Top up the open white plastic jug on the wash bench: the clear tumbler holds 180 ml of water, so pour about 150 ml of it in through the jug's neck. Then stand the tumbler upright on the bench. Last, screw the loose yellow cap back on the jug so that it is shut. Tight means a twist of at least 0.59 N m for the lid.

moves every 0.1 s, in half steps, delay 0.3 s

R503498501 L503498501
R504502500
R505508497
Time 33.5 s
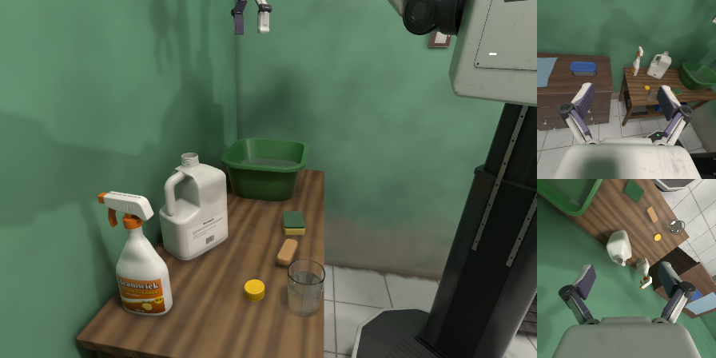C524 R489489443500600500557500418096e543410496 L574496275411527538535486593096e679428267

R507520492500502500500
R510532484498504501500
R514550474495512498500
R521570464491524495500
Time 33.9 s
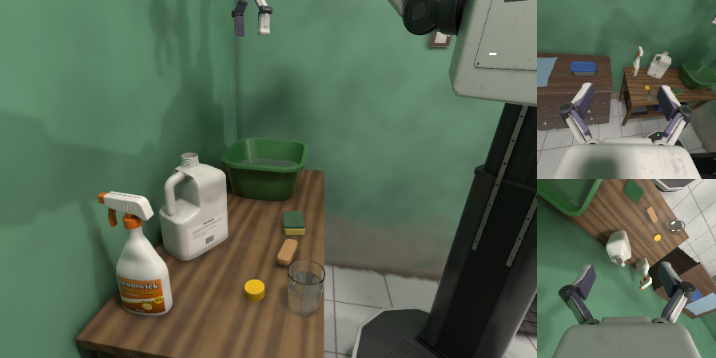C524 R489490443500600500557500418096e542410495 L574496275411527538535486593096e679427267

R526588455488538492500
R529600449484550490500
R530604446483558488500
R530606445484560483500
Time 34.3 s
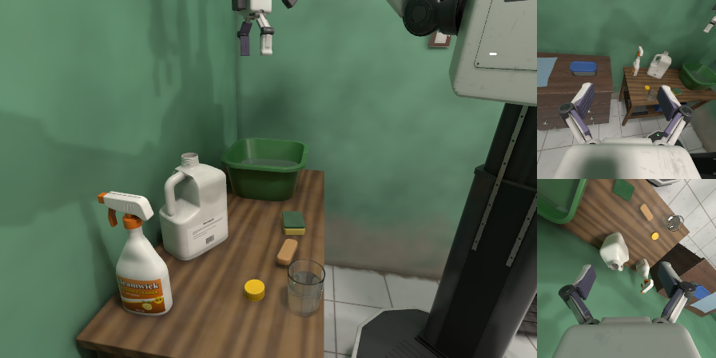C524 R492503436502600496546496411096e538411491 L574496275411527538535486593096e679427267

R531606444483560482500
R530606445485560481500
R529602447486558480500
R528594452486554478500
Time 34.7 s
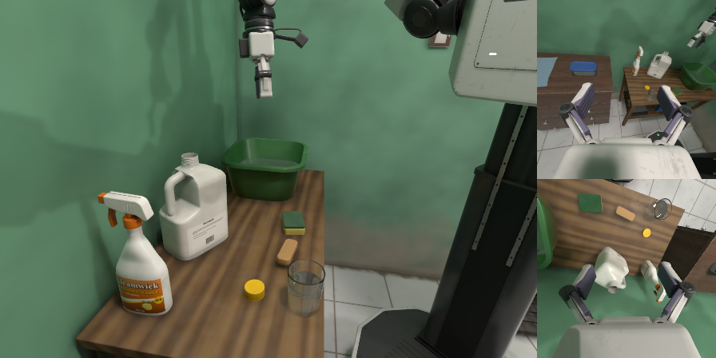C524 R498526424509598484505483402096e527416481 L574496275411527538535486593096e679427267

R526584457486548480500
R521576464489542481500
R518570467492538482500
R518566467492536482500
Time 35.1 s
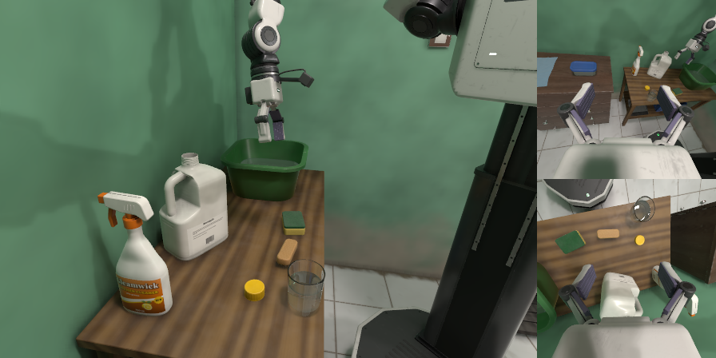C524 R504547413515594471462478410096e516425463 L574496275411527538535486593096e679427267

R520574462493540479500
R520582458493544475500
R522588452492546473500
R525594449491546471500
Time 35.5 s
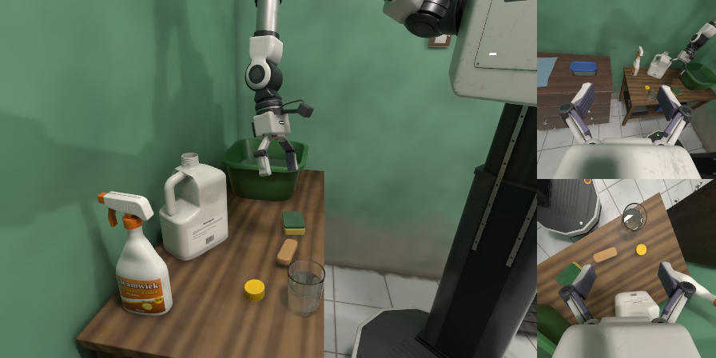C524 R508563405519590462436482425096e509437449 L574496275411527538535486593096e679428267

R523590450494536477500
R521580455495524485500
R520564462495514494500
R516550468497506497500
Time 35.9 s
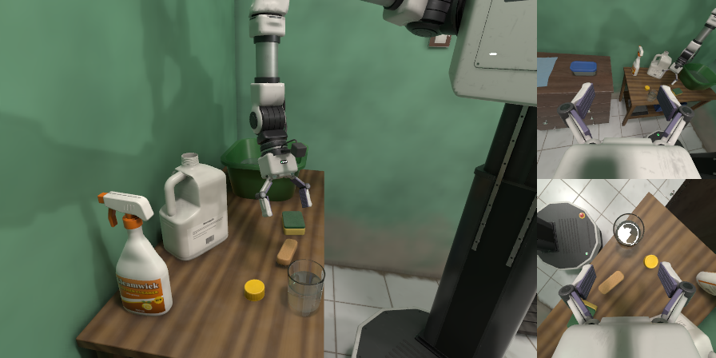C524 R513583394524584452413496450096e506456431 L574496275411527538535486593096e679427267

R510534478
R508522488
R504510494
hold
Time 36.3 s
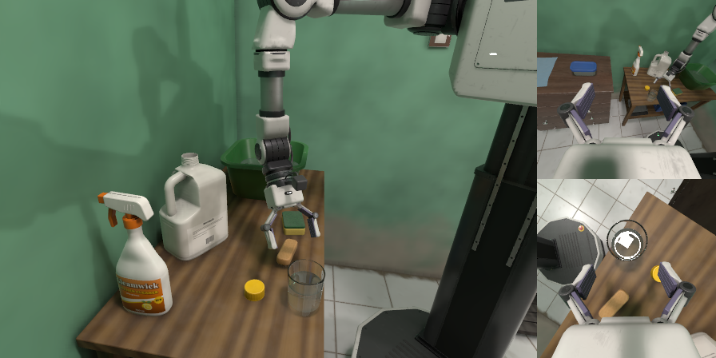C524 R517596386525582449409501458096e508472419 L574496275411527538535486593096e680428267

hold
hold
hold
hold
R502498504
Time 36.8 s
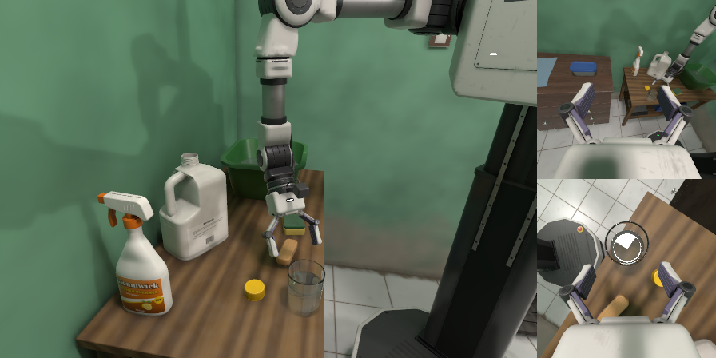C524 R517598385524582448409500458096e509475416 L574496275411527538535486593096e680428267

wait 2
R501500502
R503508497
R507518490
R510530482
R511540477
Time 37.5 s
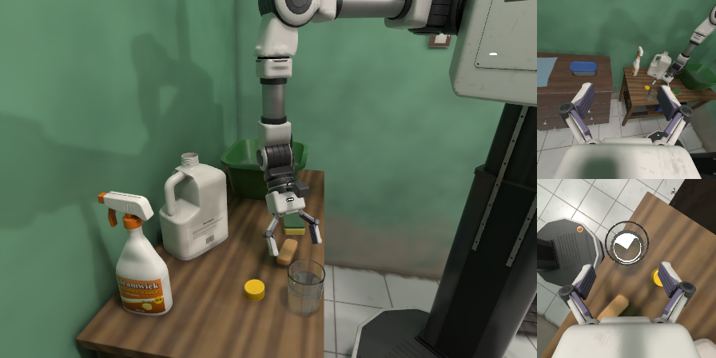C524 R517598385524582448409500458096e509475417 L574496275411527538535486593096e680428267

R514546474498502501500
R515548471
R514544474
R511538477
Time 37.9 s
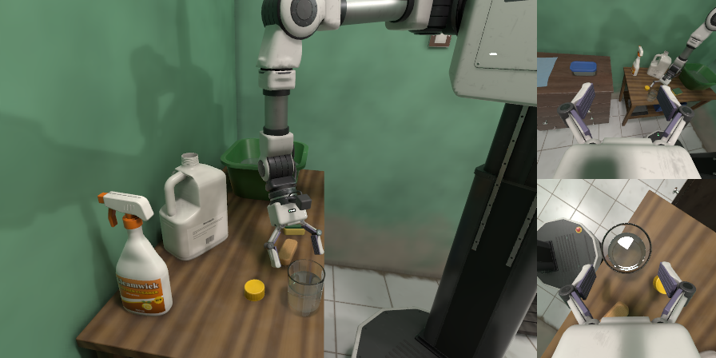C524 R519605381525582448409500458096e511481412 L574496275411527538535486593096e680428267

R510528484
R507518490
R505510496
hold
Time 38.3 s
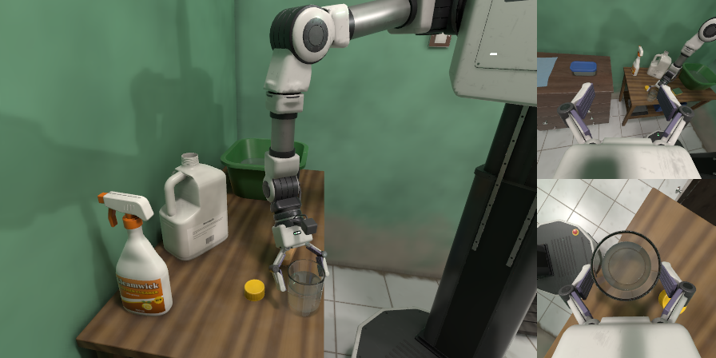C524 R522614375524582448409500458096e516492407 L574496275411527538535486593096e680428267

hold
R501498502500500500460
R501498502500500500460
R501498502500500500460
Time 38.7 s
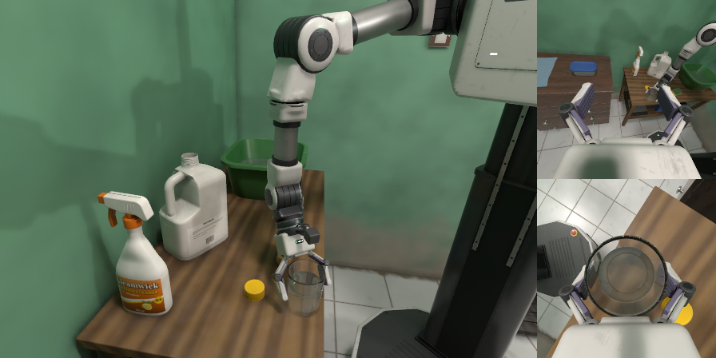C524 R523617373524582448409500458096e517495405 L575496275411527538535486593096e680428267

R502498504500500500460
R502498504498500501490
R502498504500500500490
R501498502500500500490
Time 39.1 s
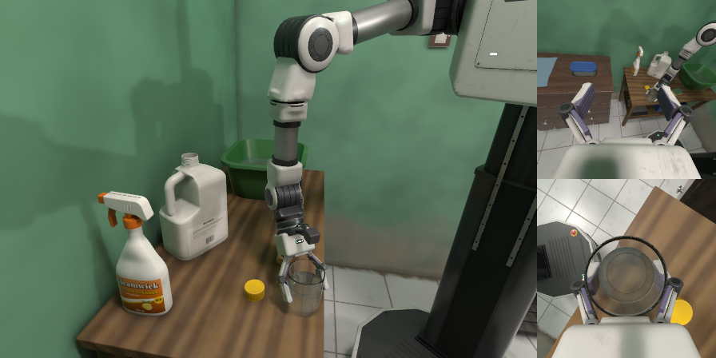C524 R523617373524582448409500458078e517494405 L574496275411527538535486593096e680428267

hold
hold
hold
hold
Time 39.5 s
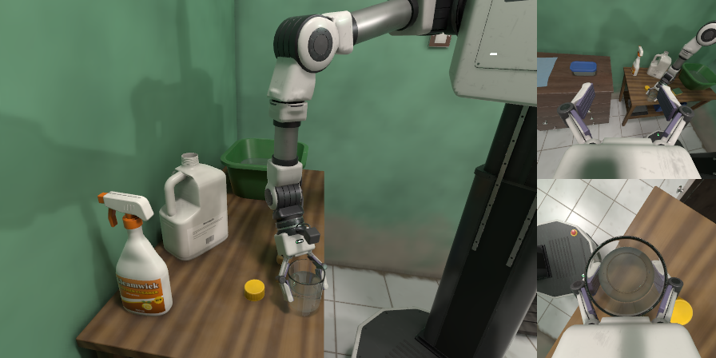C524 R523617373524582448409500458078e517494405 L574496275411527538535486593096e680428267

R502494504
R500486504
R496472511
R491460519
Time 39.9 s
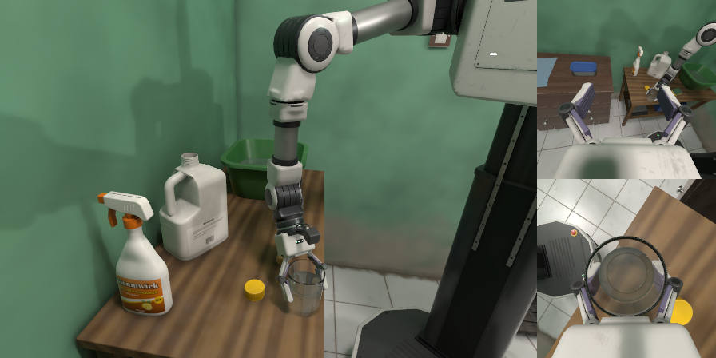C524 R523617373524582448409500458078e517494405 L574496275411527538535486593096e680428267

R484446538
R477434555500502500500
R469430571500504500500
R465432578499504498500
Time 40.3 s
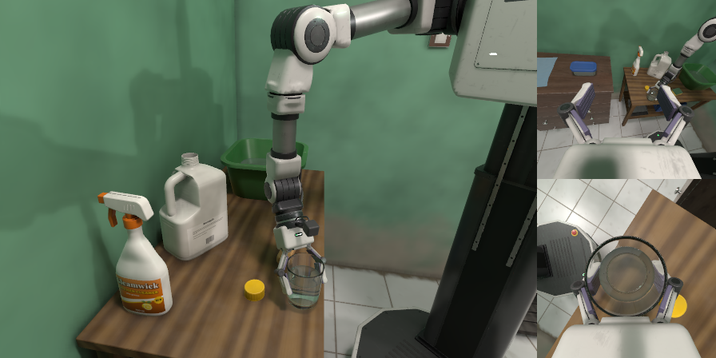C524 R522613375524582448409500458078e515490407 L574496275411527538535486593096e680428267

R463430577499506498500
R458424572500508500500
R457420564500510500500
R454418558502510499500
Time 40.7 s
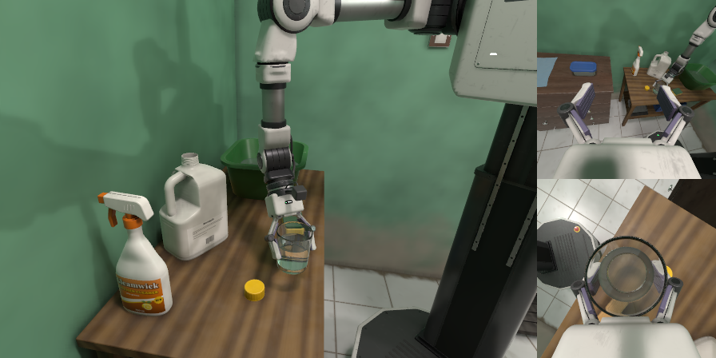C524 R515599388522582447408499461078e508476420 L574496275411527538535486593096e680428267

R452414553502510499500
R452412549500508500500
R452410544500508500490
R450410540503510501490
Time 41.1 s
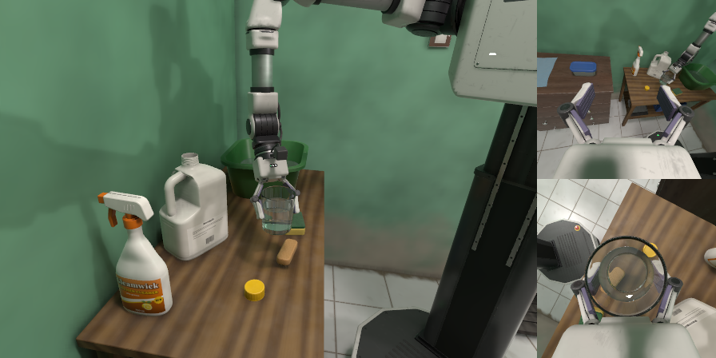C524 R506583402518582445405499467077e504460443 L574496275411527538535486593096e680428267

R450408539509510500490
R449410541518510501500
R444414546526510504500
R437424551531510506500
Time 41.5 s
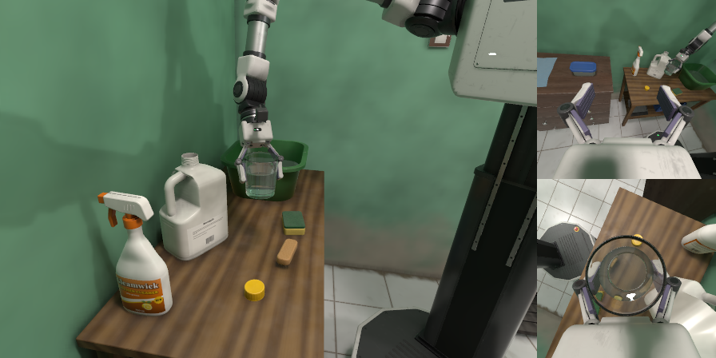C524 R496564412515582445404499474076e507447465 L574496275411527538535486593096e680428267

R426446558536510506500
R418468566537510505500
R415496568536510506500
R415520568532510507500
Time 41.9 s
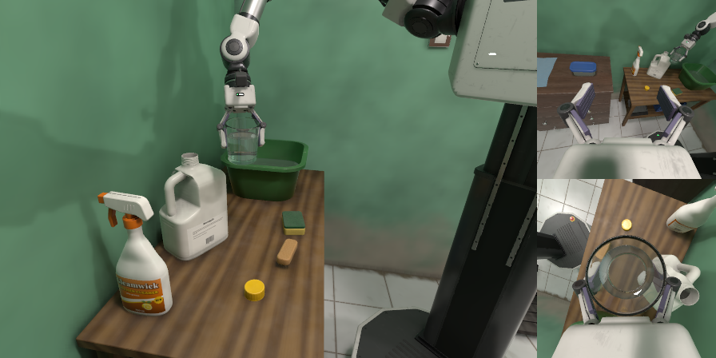C524 R484547421510590458402501481076e514436477 L574496275411527538535486593096e679428267

R421534563524508509500
R427540558517506508500
R439536550
R452528540504504505500
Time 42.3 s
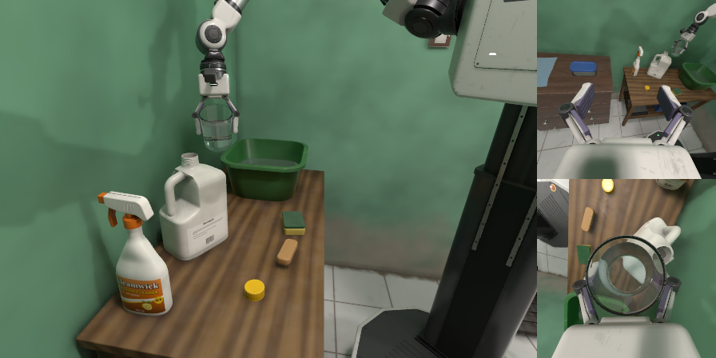C524 R466546435505598480401503488076e513436473 L574496275411527538535486593096e679428267

R465518529
R476512520
R486504513
R493500508
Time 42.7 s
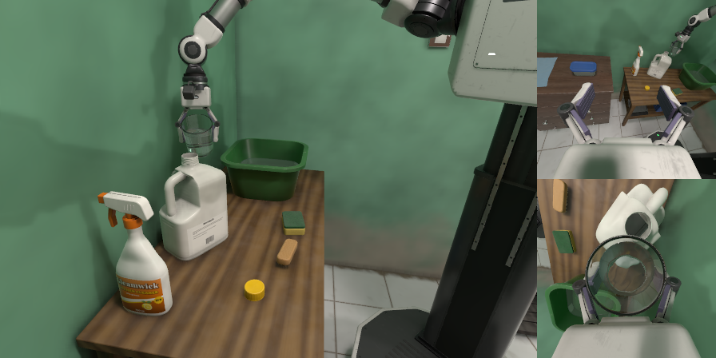C524 R453554446502599486400501491076e508446468 L574496275411527538535486593096e680428267

hold
hold
hold
hold
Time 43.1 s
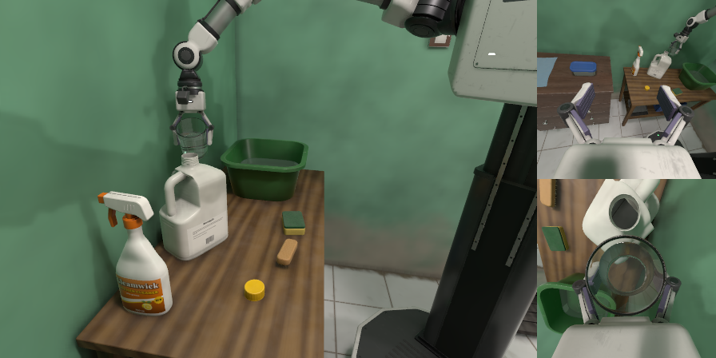C524 R449557449501599487400500492076e507450467 L574496275411527538535486593096e680428267

hold
R506494499
hold
hold
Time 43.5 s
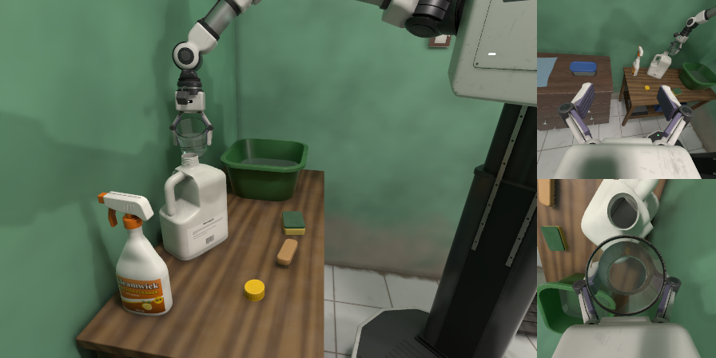C524 R449557449501599487400500492076e507450467 L574496275411527538535486593096e680428267

hold
hold
hold
hold
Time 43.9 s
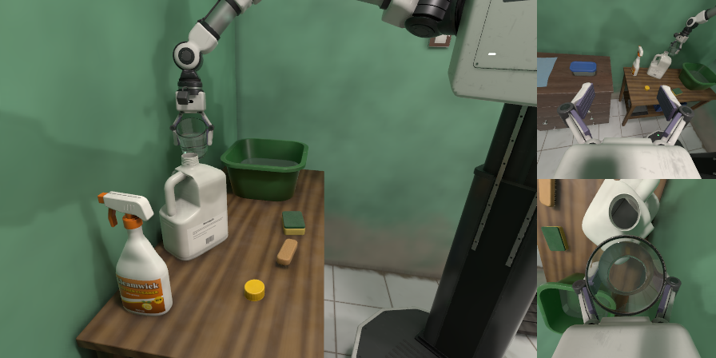C524 R449557448501599487400500492076e507450467 L574496275411527538535486593096e680428267

hold
hold
hold
hold
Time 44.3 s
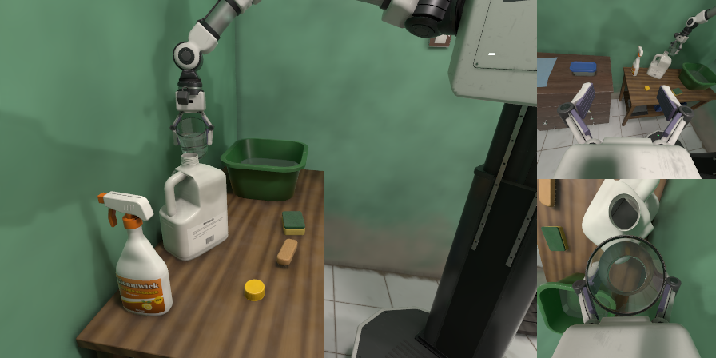C524 R449557449501599487400500492076e507450467 L574496275411527538535486593096e680428267

R503496497505500502500
R504496494512500501500
R504498489518500501500
R504500489521500502500
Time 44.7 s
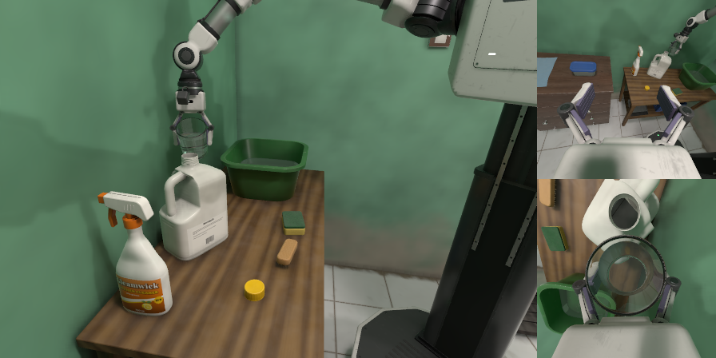C524 R449557449501599487400500492076e507450467 L574496275411527538535486593096e680428267

R504500489521500503500
R504498494521500502500
R505496496521500502500
R504496498521500502500
